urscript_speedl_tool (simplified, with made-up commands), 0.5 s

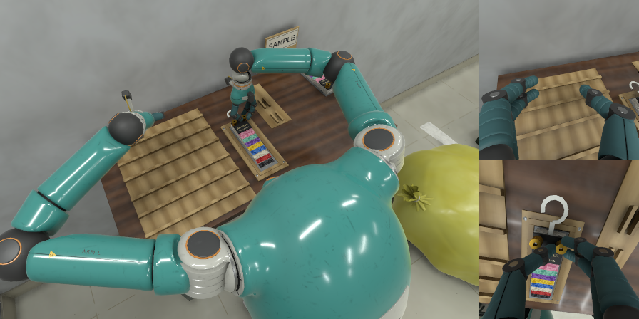R -7 751 695, 1 100 0, 72 0 69, 8, tips 0 -13 144, 12 11 146, -12 14 146. L -307 626 580, -19 65 74, 97 0 25, 63, tips 0 41 146, 12 -40 147, -12 -40 146. Base. Camera 811, -2 83 56, 100 3 0

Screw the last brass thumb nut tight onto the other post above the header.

right: speedl(in_tool([0.004, 0.003, 0.001, -0.01, 0.00, 2.25]), a=5)
right: rq_move(255)
right: set_thumb([0.000, 0.003, 0.000])
right: set_index([0.000, -0.001, 0.001])
right: set_middle([0.000, -0.002, 0.000])
left: speedl(in_tool([0.000, 0.000, 0.000, 0.00, 0.00, 0.00]), a=5)
left: rq_move(126)
left: set_thumb([0.000, 0.000, 0.000])
left: set_index([0.000, 0.000, 0.000])
left: set_middle([0.000, 0.000, 0.000])
set_base([0.000, 0.000, 0.000])
